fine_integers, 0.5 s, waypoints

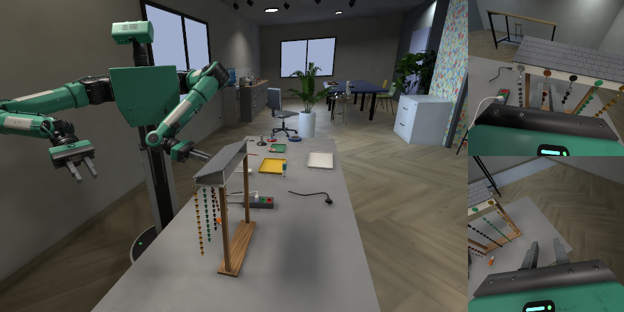R 705 -273 1147, 75 33 -58, 41 -91 1, 32. L 664 114 1111, 61 74 -29, 77 -64 0, 14. Base. Camera 1486 -134 1433, -86 38 -35, 42 91 -5
70468,-27265,114705,-25783,-5532,-13366,3155,66359,11400,111071,-19699,-9242,-14642,1355,0,0,0

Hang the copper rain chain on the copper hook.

70462,-27264,114711,-25787,-5535,-13366,3155,66764,12083,111092,-19697,-9245,-14645,755,-2,5,1
